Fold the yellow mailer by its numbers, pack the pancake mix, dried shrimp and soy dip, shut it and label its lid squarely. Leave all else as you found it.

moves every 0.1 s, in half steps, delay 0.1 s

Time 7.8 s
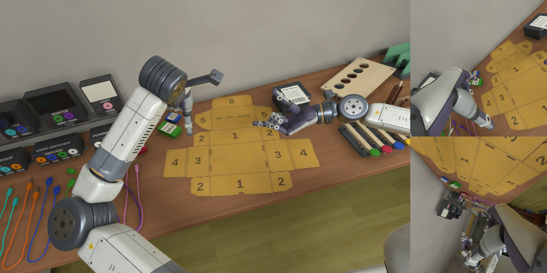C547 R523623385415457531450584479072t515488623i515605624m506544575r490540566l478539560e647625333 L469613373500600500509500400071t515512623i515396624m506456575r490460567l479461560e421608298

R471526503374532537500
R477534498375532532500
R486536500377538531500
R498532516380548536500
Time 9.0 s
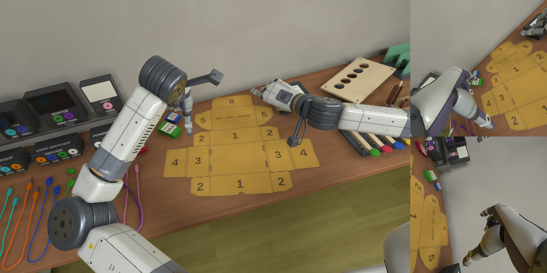C547 R532635409494567574422450538072t515488623i515605624m506544575r490540566l478539560e633622340 L469613373500600500509500400071t515512623i515396624m506456575r490460567l479461560e421608298

R558538515444554527500e479534501
R552542502446552523500e477534501
R547542491448546520500e478534500
R541542483449542517500e484528498
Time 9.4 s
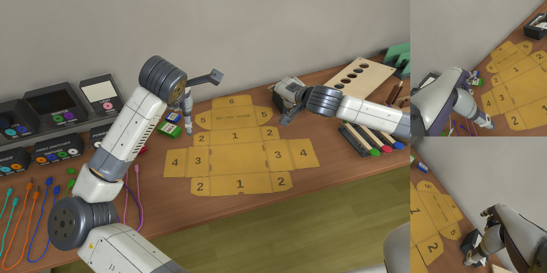C547 R543643411501590544455461581072t515488623i515605624m506544575r490540566l478539560e629629340 L469613373500600500509500400071t515512623i515396624m506456575r490460567l479461560e421608298

R537540476452538515500e484526498
R530534473456534512500e484524498
R524532470461528509500e486522497
R520526472465522509500e489518498
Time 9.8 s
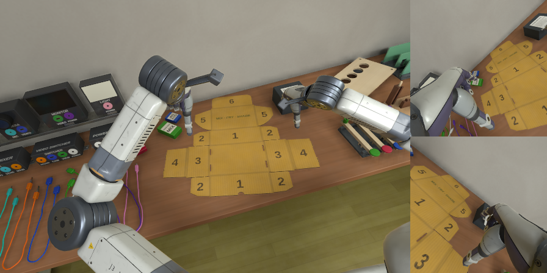C547 R551651406498599511482488598072t515488623i515605624m506544575r490540566l478539560e626634339 L469613373500600500509500400071t515512623i515396624m506456575r490460567l479461560e421608298

R519522474470518505500e493514497
R516516477474516505500e492512498
R511512481478512503500e492510498
R507508486485508503500
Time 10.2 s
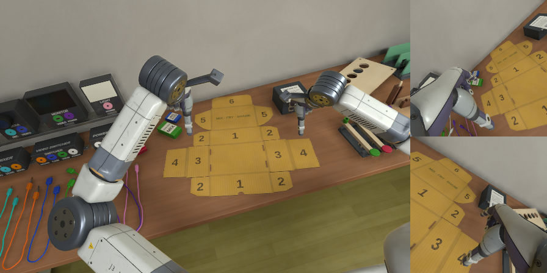C547 R554656399493599490496509599072t515488623i515605624m506544575r490540566l478539560e624638339 L469613373500600500509500400071t515512623i515396624m506456575r490460567l479461560e421608298

R503506491491504501500
R502504496
R500502500497502499500
R500500500
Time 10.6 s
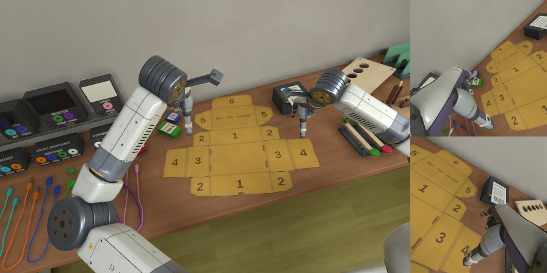C547 R555657397491598483500517599072t515488623i515605624m506544575r490540566l478539560e624639339 L469613373500600500509500400071t515512623i515396624m506456575r490460567l479461560e421608298

R500500500500500500500
hold
hold
R501518504498500497500t500509502i500485502 L483534518496510498500t500491501i500509501
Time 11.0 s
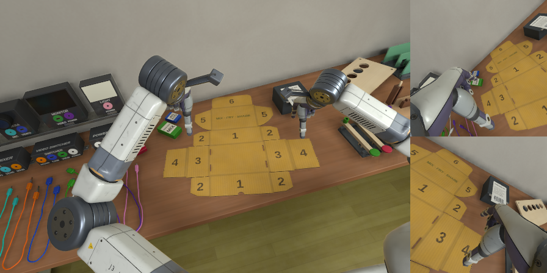C547 R555657397491598483500517598072t515488623i515605624m506544575r490540566l478539560e624639339 L469613373500600500509500400071t515512623i515396624m506456575r490460567l479461560e421608298

R498534508496498493500t500512502i500482502 L465570535491518497500t500488501i500512501
R496546512493498490500t500513501i500486501 L454594547488522496500t500486501i500511500
R495544510495498492500t500510500i500489500 L454594547488524496500t500488500i500506498
R500542507496498493500t500509500i500496500 L456592546488524496500t500487500i500508499
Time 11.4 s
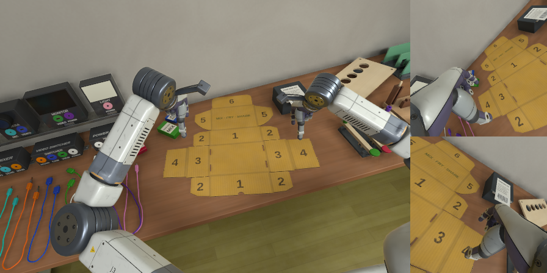C547 R555663398496598479500521598049t515501625i515587626m506544575r490540566l478539560e622640339 L463626379502600493497494400050t515498624i515410626m506456575r490460567l479461560e420613297

R502536506495498496500t500509500i500497500 L457590545488524496500t500496500i500503500r500500499
R501534504t500501500i500498500 L459590546490522495500t500487500i500514500m500500498r500499498l500500498
R499532503499500498500t500508500i501487499m500500498r500501498l501501498 L460590545490522495500t500498500i500504500m500500499r500499500l500499500
R498532501499500498500t500501500i500498500m500499500r500501500l501500499 L460590545490522495500t501487499i501514499m500500498r500500499l500500499
